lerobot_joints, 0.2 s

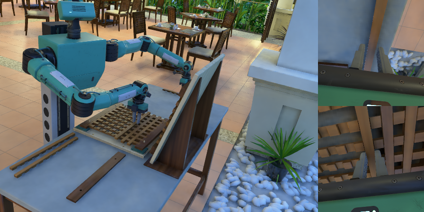R joints 77 -1 -90 93 77 -91 -13, 461 148 51, 0 0 -100, 96 27 0, 17. L joints 92 104 -108 83 -88 74 -6, 323 793 31, 0 -1 -100, -26 96 -1, 26. Torso joints 611. Base. Camera 1467 -943 863, -56 71 -43, 74 66 13
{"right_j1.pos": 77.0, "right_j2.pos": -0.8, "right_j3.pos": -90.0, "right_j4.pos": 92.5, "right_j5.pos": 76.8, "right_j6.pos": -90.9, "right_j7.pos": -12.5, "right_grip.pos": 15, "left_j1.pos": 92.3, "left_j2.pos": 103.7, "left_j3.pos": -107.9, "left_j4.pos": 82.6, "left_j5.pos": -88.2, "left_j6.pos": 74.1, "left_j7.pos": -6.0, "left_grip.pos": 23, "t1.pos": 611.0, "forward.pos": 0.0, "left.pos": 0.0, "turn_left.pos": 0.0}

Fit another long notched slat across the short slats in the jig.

{"right_j1.pos": 76.7, "right_j2.pos": -0.8, "right_j3.pos": -90.2, "right_j4.pos": 92.6, "right_j5.pos": 76.4, "right_j6.pos": -90.7, "right_j7.pos": -12.4, "right_grip.pos": 8, "left_j1.pos": 91.5, "left_j2.pos": 103.0, "left_j3.pos": -109.2, "left_j4.pos": 82.0, "left_j5.pos": -87.9, "left_j6.pos": 72.2, "left_j7.pos": -5.9, "left_grip.pos": 23, "t1.pos": 611.0, "forward.pos": 0.0, "left.pos": 0.0, "turn_left.pos": 0.0}
